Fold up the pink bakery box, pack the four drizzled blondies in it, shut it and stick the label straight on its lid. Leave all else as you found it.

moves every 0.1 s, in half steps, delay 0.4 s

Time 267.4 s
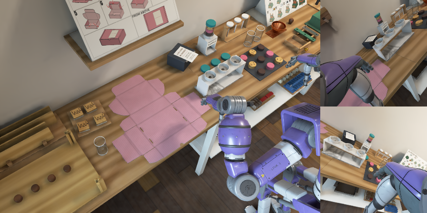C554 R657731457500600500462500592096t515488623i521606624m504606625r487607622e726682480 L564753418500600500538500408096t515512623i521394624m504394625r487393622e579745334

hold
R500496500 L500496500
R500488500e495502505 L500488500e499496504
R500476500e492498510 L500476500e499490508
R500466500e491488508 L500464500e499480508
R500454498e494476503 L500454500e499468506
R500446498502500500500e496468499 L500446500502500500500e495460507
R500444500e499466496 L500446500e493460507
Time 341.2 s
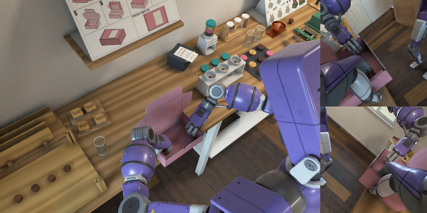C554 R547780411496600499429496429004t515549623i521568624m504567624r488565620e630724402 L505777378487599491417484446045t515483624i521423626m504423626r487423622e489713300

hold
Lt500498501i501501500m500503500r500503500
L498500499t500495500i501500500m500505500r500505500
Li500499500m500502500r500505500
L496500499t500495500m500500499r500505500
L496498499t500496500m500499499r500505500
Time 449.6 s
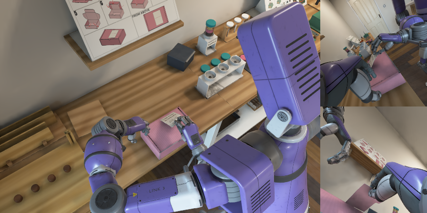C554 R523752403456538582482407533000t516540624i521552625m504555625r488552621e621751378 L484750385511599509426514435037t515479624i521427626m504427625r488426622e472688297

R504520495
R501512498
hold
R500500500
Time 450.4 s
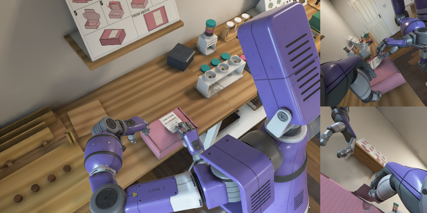C554 R524760401456538582482407533000t516540624i521552625m504555625r488552621e620751379 L484750385511599509426514435037t515479624i521427626m504427625r488426622e472688297

R500494497500496500500 L557508551494506508500
R501500498500496500500 L581512575493508510500e492508579
R501506498500496500500 L589514584491508511500
L586516579491508511500
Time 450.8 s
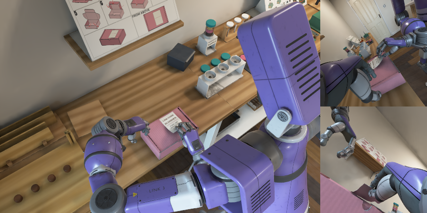C554 R524760401456538582482407533000t516540624i521552625m504555625r488552621e620751379 L484750385510599509426514435037t515479624i521427626m504427625r488426622e472688297

L577520567494506508500
L562528550496504505500
L551534539
L535534527e512514537
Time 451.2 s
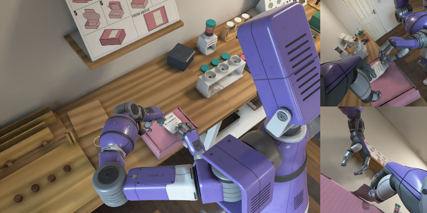C554 R524760400454538580481407533000t516540624i521552625m504555625r488552621e621751380 L502752401503600502421504439037t515479624i521427626m504427625r488426622e471690313

L524530518
L513524510
L506522502
L502518501
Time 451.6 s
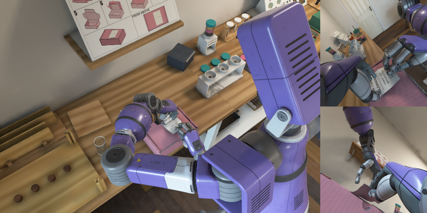C554 R524760400454538580481407533000t516540624i521552625m504555625r488552621e621751380 L514759411500600499420500441037t515479624i521427626m504427625r488426622e474694329

L500518500
L500516497
hold
Rt501507498m500499499 Li500497500
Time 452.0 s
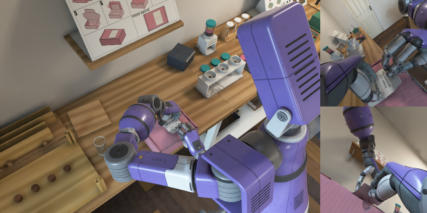C554 R524760400454538580481407533000t516540624i521552625m504555625r488552621e621751380 L517763413500600500420500441037t515479624i521427625m504427625r488426622e476697333

Lt500501501
Rt501505498
Rt500502500i500499500m500500501 Li499497501
Rt500499500i500501500m500501501r500501500
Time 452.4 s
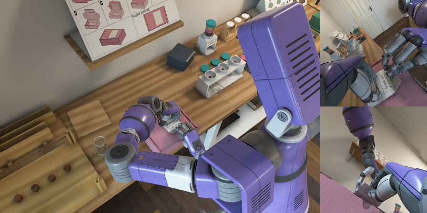C554 R524760400454538580481407533000t516539624i521552625m504554625r488552621e621751380 L517764414501600501420501441037t515479624i521429625m504427625r488426622e476698333

Rt500499500i500502500m500502500r500502500 Li500497501
Rt500498500i500503500m500503500r500503500 Li500497501
Rt500499499i500503500m500503500r500503500 L498512499i500497501
Rt500497499i500507500m500506500r500507500 Lt499503501
